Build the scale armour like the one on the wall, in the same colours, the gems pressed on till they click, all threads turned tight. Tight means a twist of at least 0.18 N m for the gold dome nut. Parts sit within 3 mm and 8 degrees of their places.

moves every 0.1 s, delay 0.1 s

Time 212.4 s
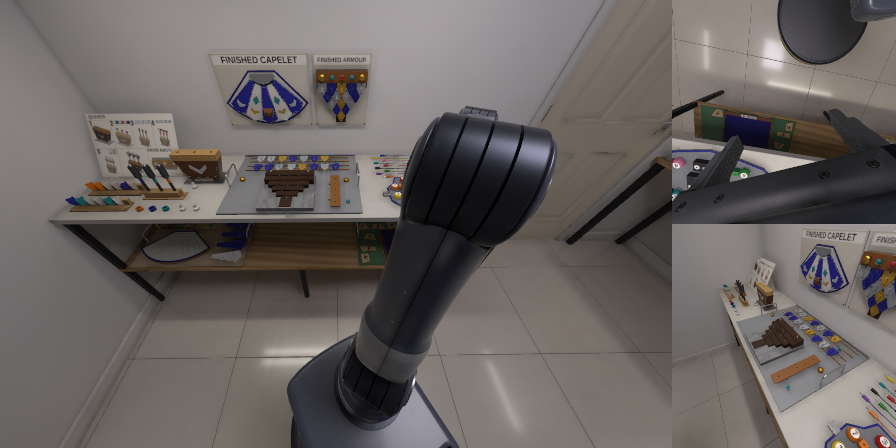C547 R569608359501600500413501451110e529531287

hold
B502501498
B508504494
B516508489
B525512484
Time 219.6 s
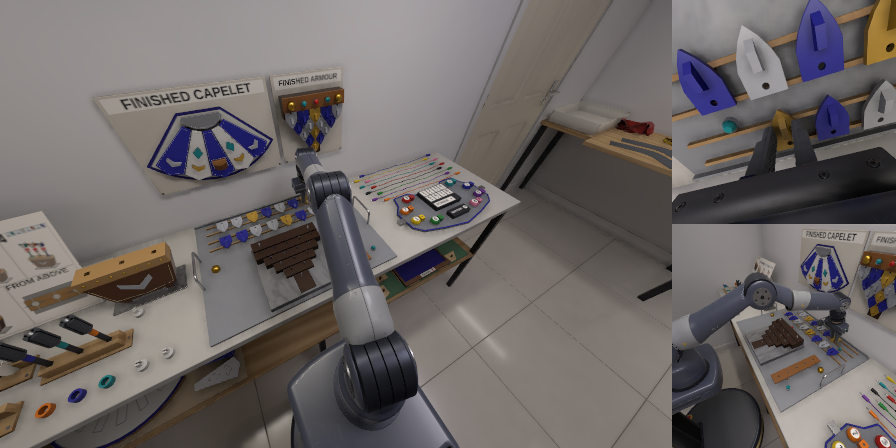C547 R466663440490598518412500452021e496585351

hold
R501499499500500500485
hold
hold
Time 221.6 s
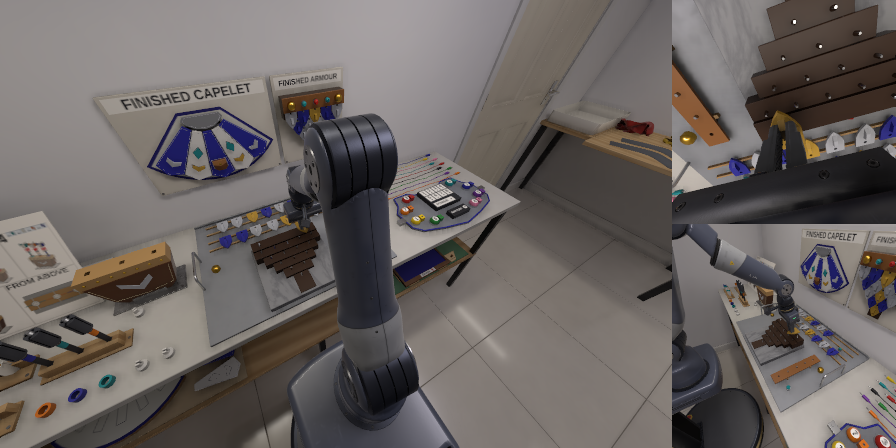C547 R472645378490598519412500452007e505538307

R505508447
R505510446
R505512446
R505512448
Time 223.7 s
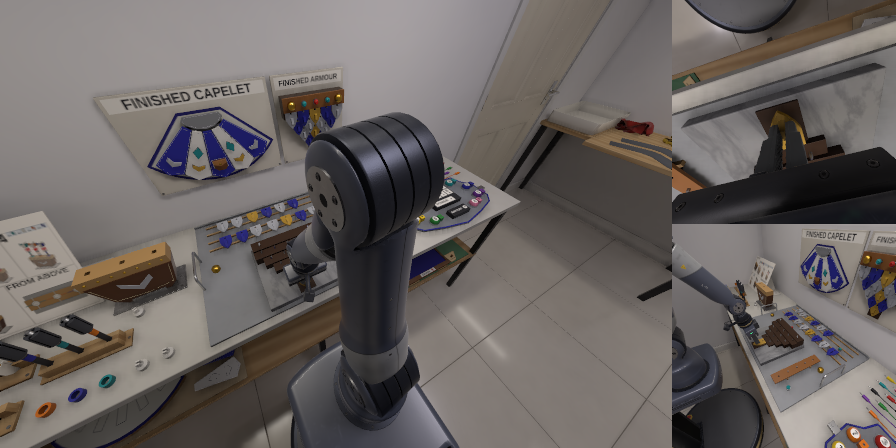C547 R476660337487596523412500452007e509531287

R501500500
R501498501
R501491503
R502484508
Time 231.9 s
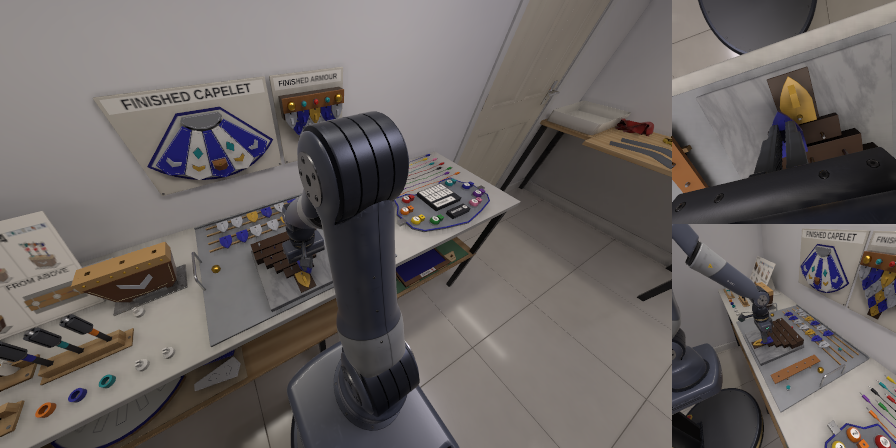C547 R477657347500600500412500452008e505535298

R500503500
R500502500500500500513
hold
hold
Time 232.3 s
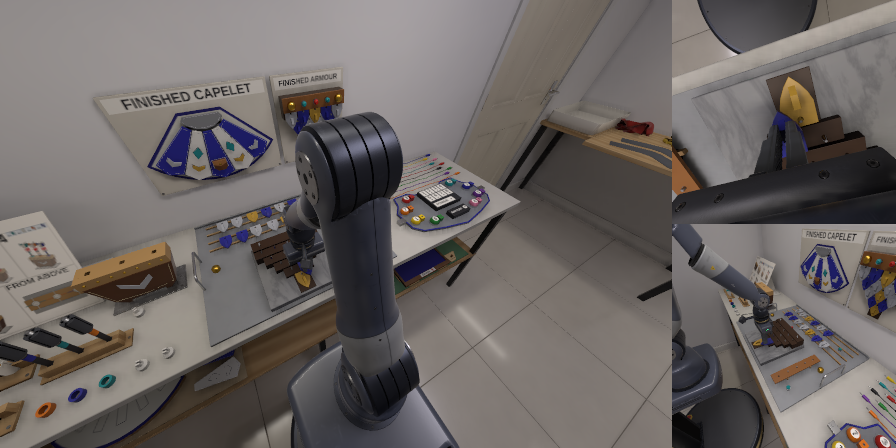C547 R477659347500600500412500452008e504536300

hold
R500498500
R497491501
R491484505
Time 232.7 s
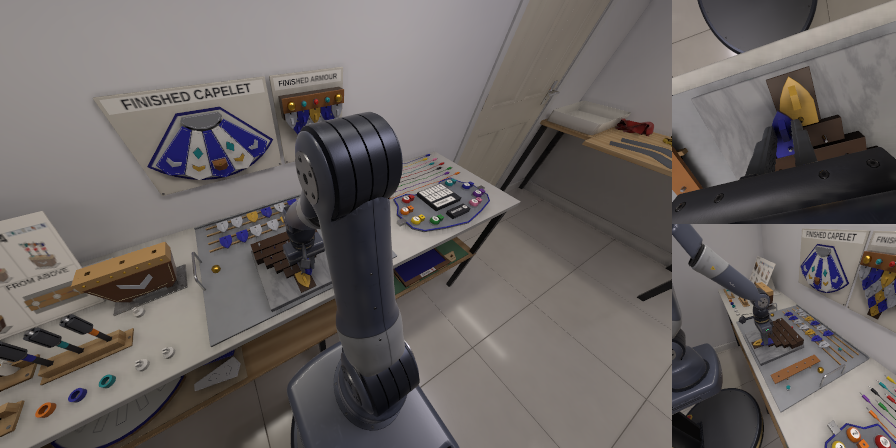C547 R477659347500600500412500452021e504536300

R478485513
R464488522
R456491526
R454491527
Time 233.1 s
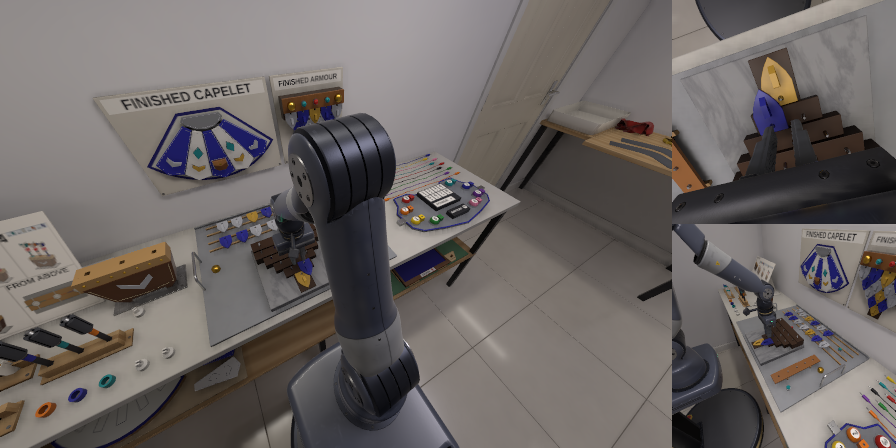C547 R467653352500600500412501452021e501536301

R455492526
R456492526
R456494526
R455497527500499501500
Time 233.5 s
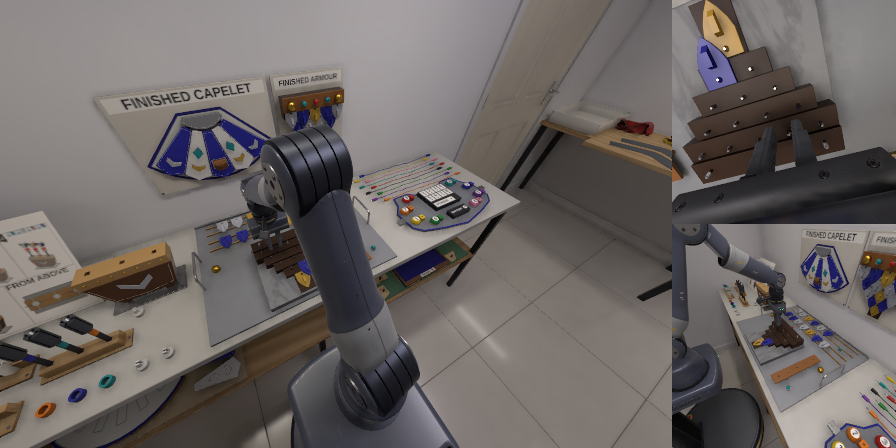C547 R447649364501600500412501452021e490543309

R455506526
R457515525
R458520525
R460520524
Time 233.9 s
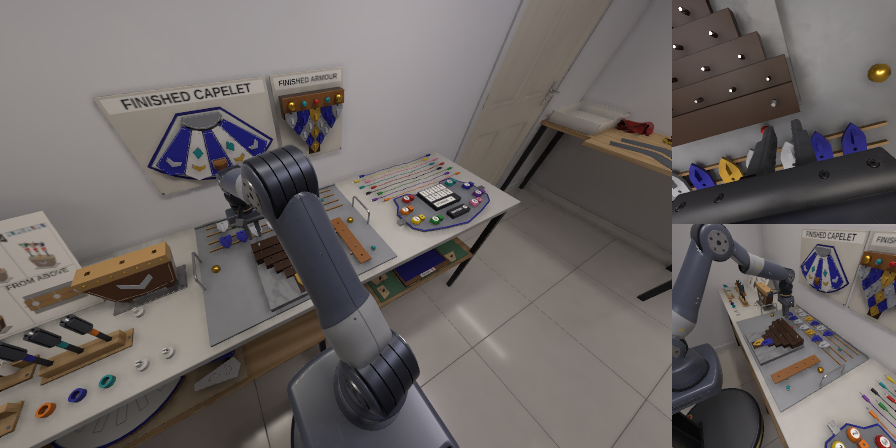C547 R427651375501600500413500452021e478556319

R468516520
R477511515
R488505507
hold
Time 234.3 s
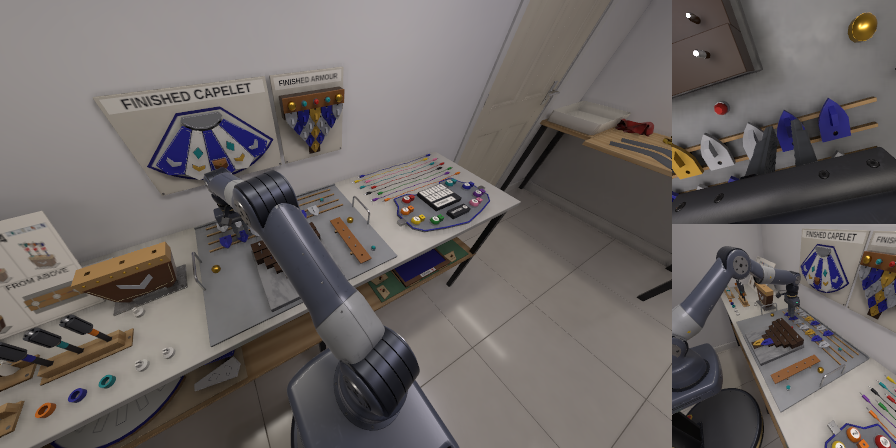C547 R414658383501600500412500452021e468572326

hold
R501499500
R501500500
R501504501
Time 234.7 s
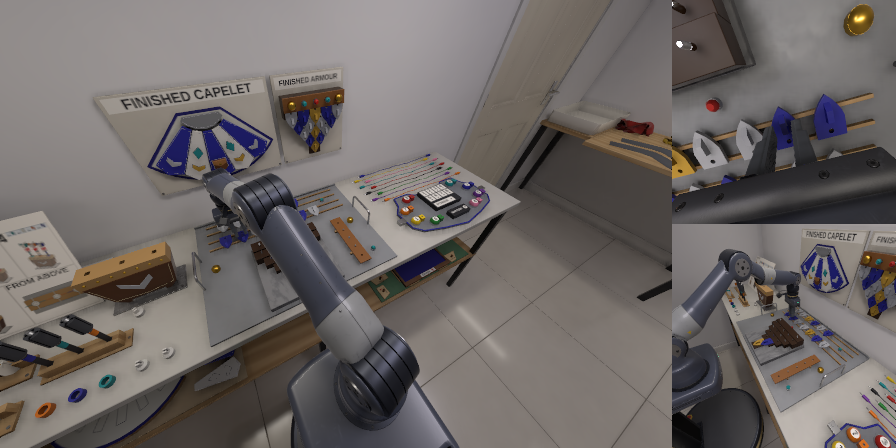C547 R411659384500600500412500452021e467573327

R501509501
R501510500
R501508500
R501504500
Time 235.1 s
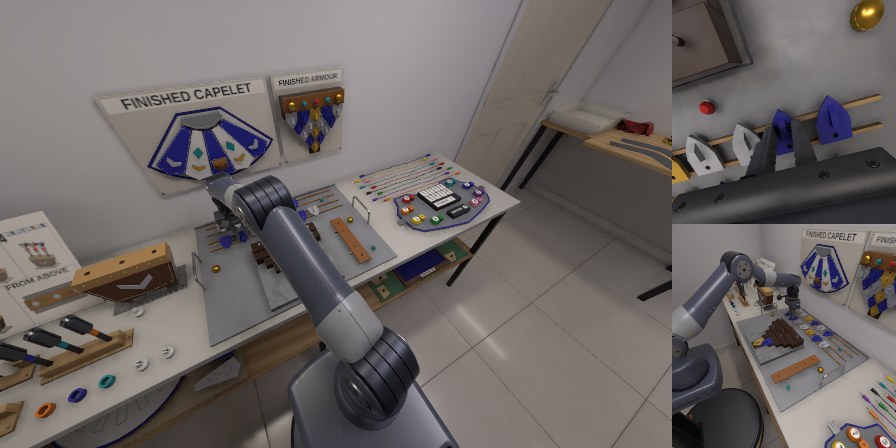C547 R411663384500600500412500452021e466575327

hold
R502500499
R501500499500500500486
hold
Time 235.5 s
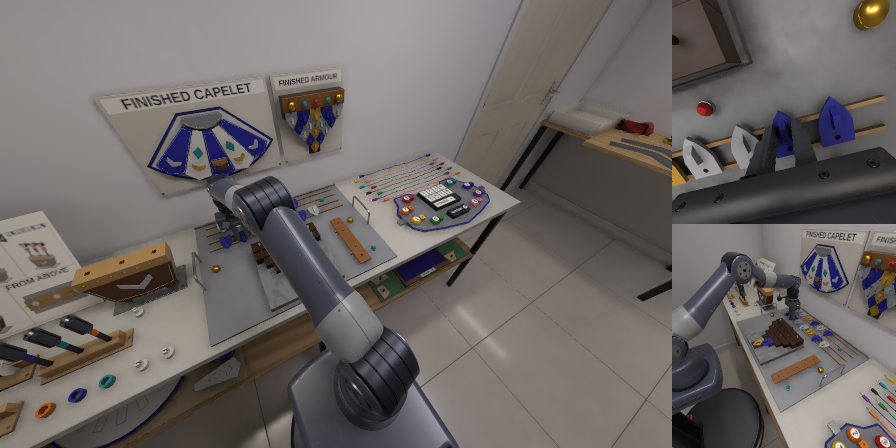C547 R411664384500600500413500452020e466575328

hold
hold
R502497499
R505489497500500500497
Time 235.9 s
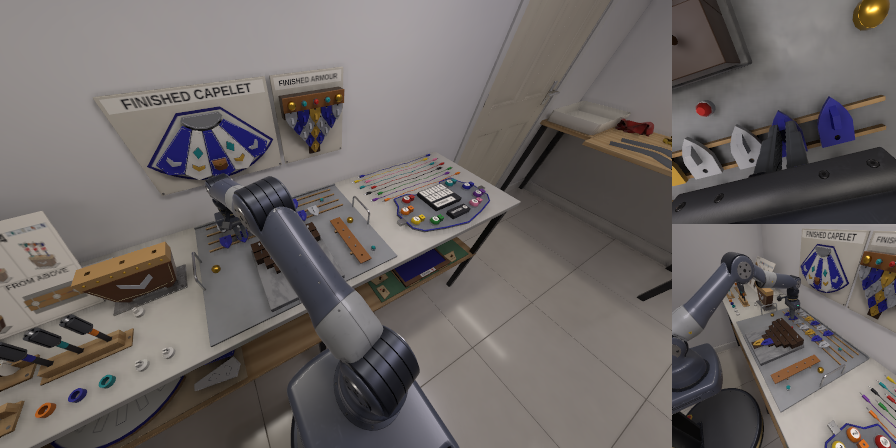C547 R411664384500600500413500452008e466575328

R510480493
R519472486
R527468478
R533468474
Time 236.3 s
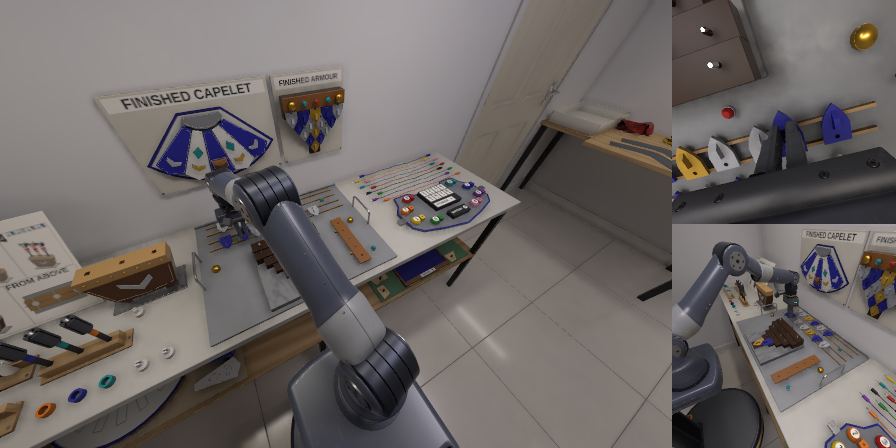C547 R417655380500600500413500452008e470567324

R535472473
R538482471
R540492468
R541499467
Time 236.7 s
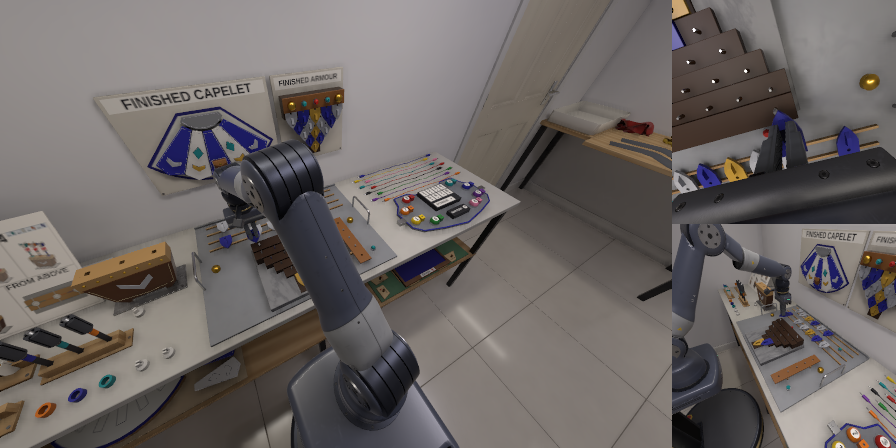C547 R431646369500600501413500452008e482550313

R541502467
R540506468
R540510468
R540512469
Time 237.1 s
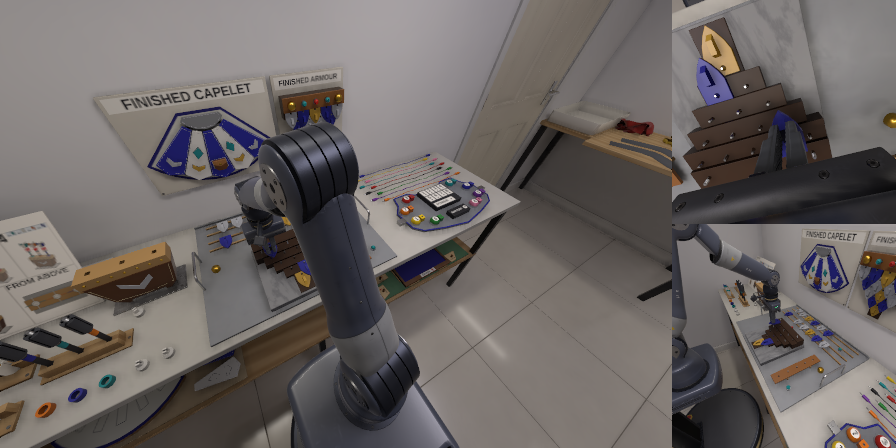C547 R450648354500600500413500451008e493540303

R538513470
R531512476
R522509483
R512505491
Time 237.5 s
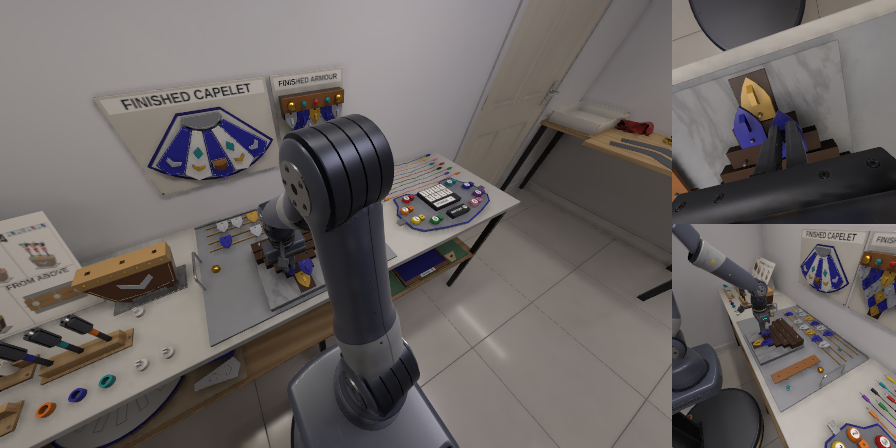C547 R464653343500600500413500451008e501535296

R504501497
hold
hold
R501502500
R501505500
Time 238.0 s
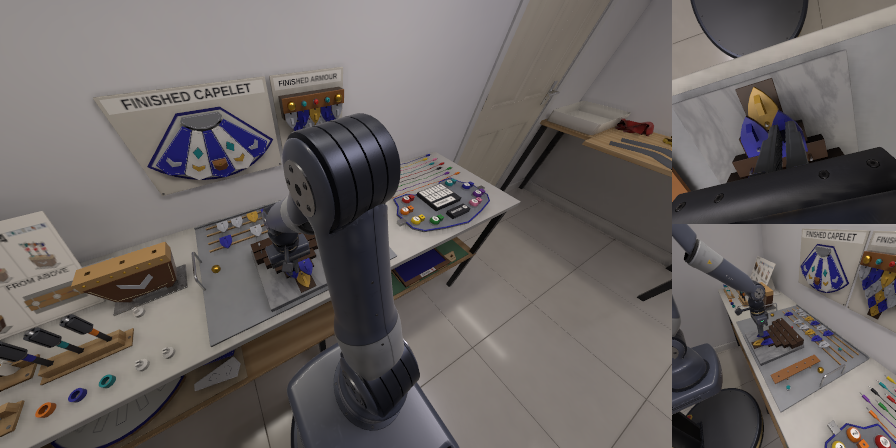C547 R467654341500600500413500451008e502534295

R501506500
R501506500
R501506500
R501506500
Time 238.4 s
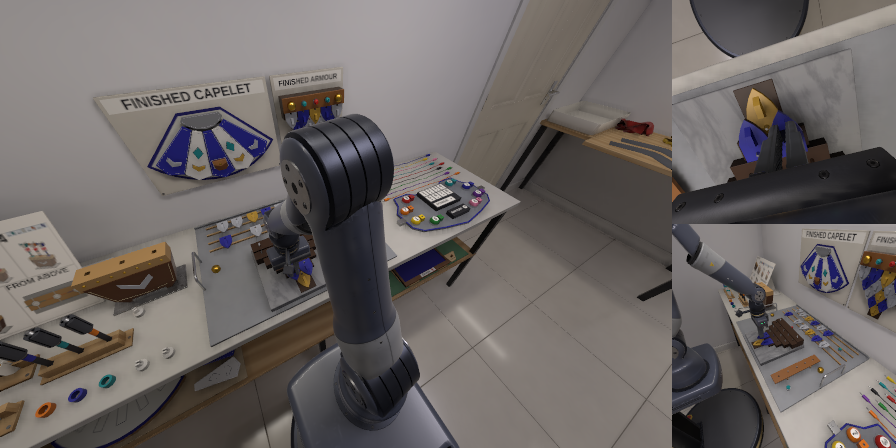C547 R467657341500600500413500451008e501535297

R501504500
R500502500500501500513
hold
hold
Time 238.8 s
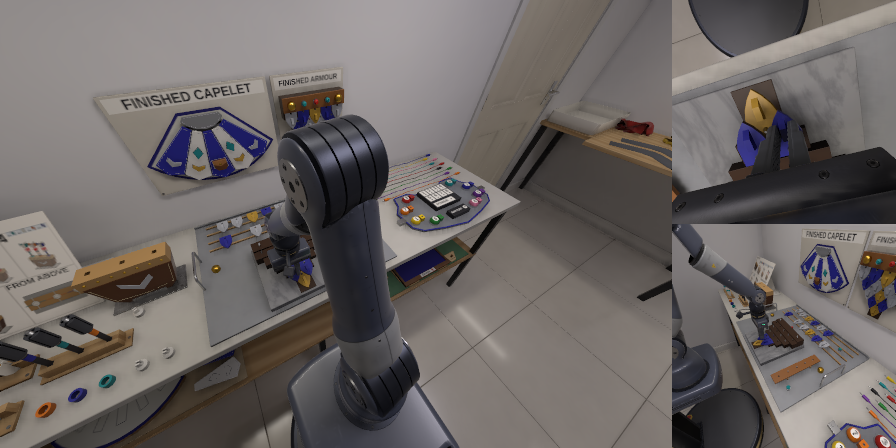C547 R467659341500600500412500452012e500536298

hold
R501498500
R499491505
R497485512501500501500
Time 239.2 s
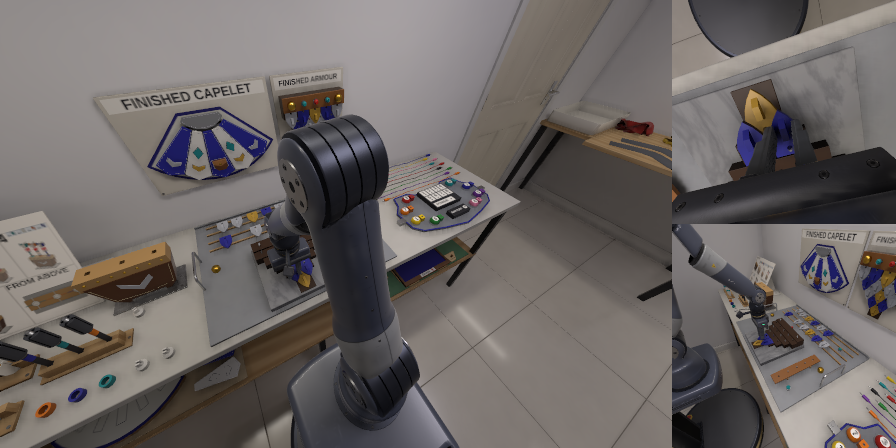C547 R467659341500600500412500452021e500536298

R492485527
R488489541501499501500
R486492548502500501500
R485492550503500501500
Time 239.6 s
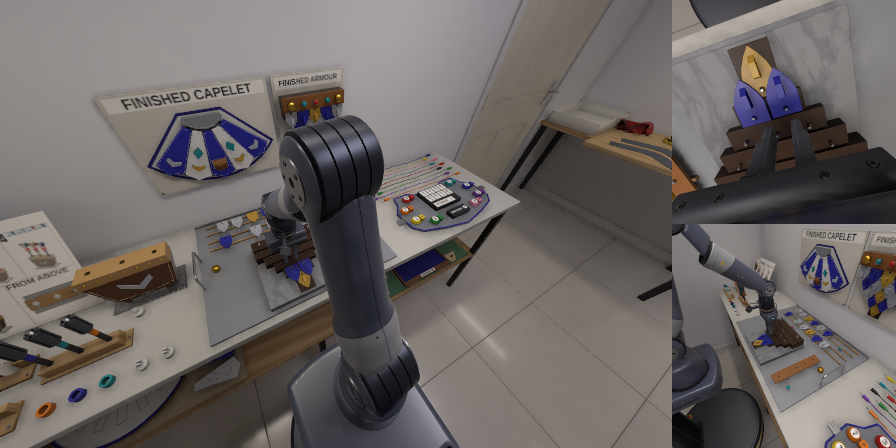C547 R463652355499600502412500452021e499537301

R485494550503500501500
R485496550502500501500
R485500551502500502500
R485503550503500502500
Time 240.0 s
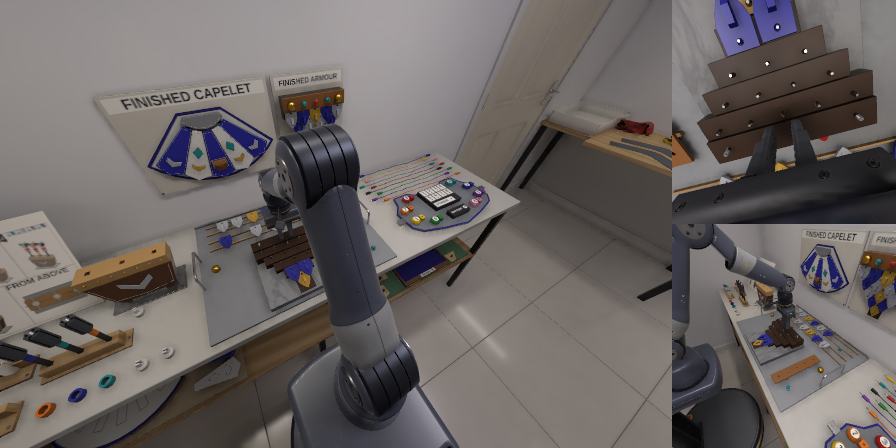C547 R455650377497600505412500452021e494544313

R485506549
R485508550503500501500
R486510550503500501500
R486509548503500502500
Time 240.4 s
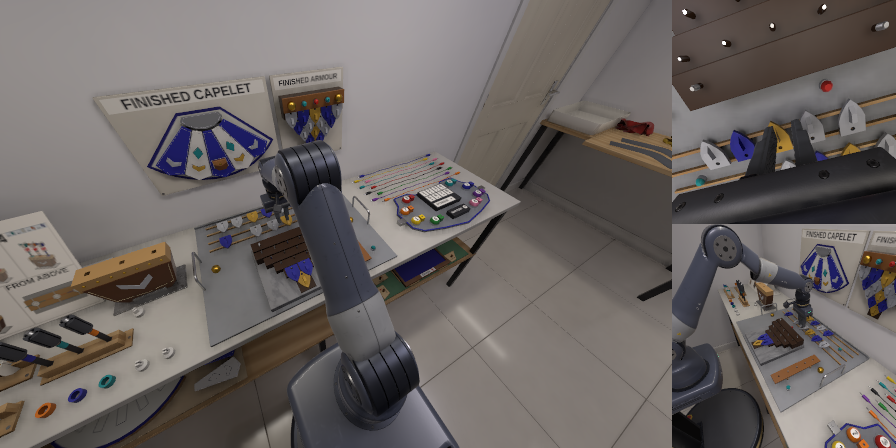C547 R448653399496600508412500452021e489556327

R485509549503500502500
R486509547
R488507539502500501500
R491504528
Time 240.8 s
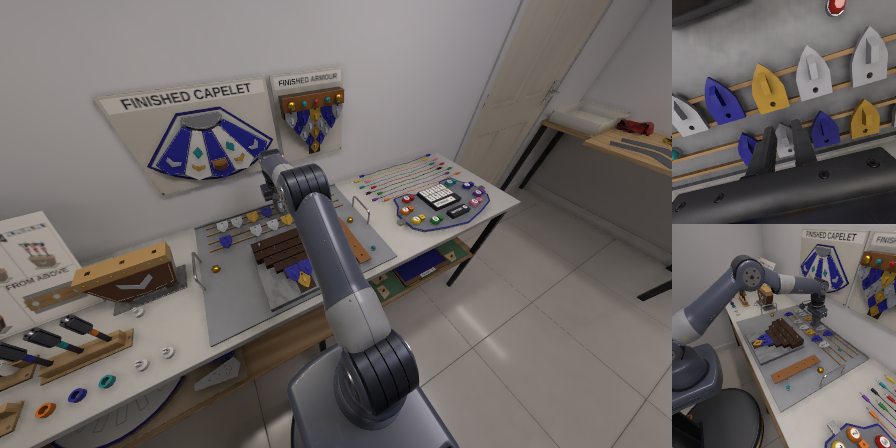C547 R442658420494599510412500452021e484575340

R496501515502499501500
hold
hold
hold
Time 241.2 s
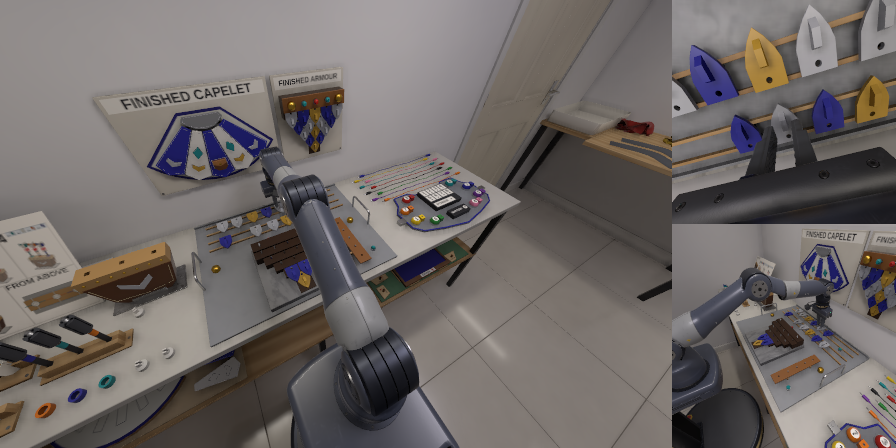C547 R440658425493599512413500451021e482585345

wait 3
R500498499
hold
R501499499
hold
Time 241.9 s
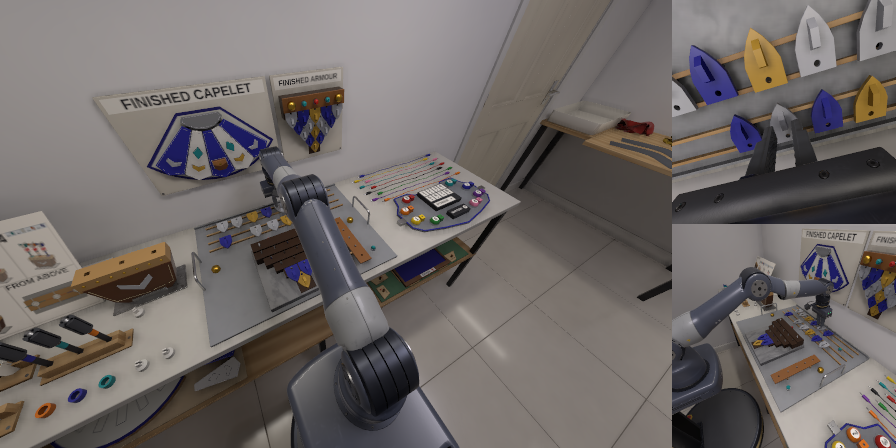C547 R440658425493599512413500451021e482585345

hold
R501505499500501500500
R501511499
R501511499500501500500
R501508500
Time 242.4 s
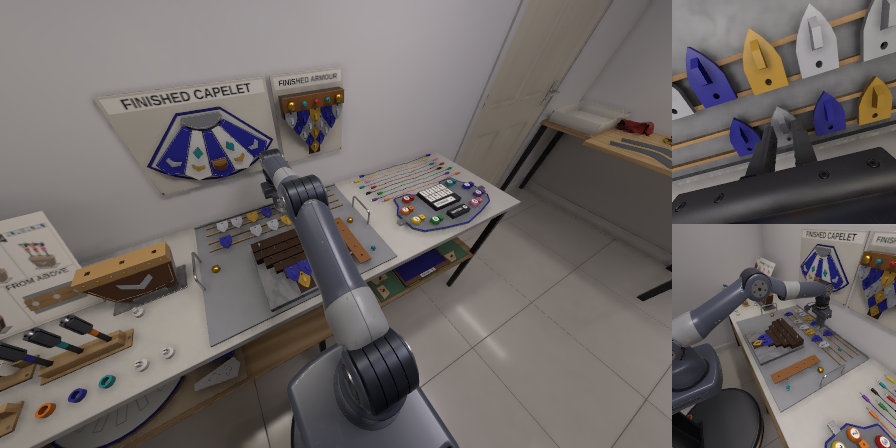C547 R440661425493599512412500452021e482585345

R501505500
hold
R501500499
R501500499500500500486
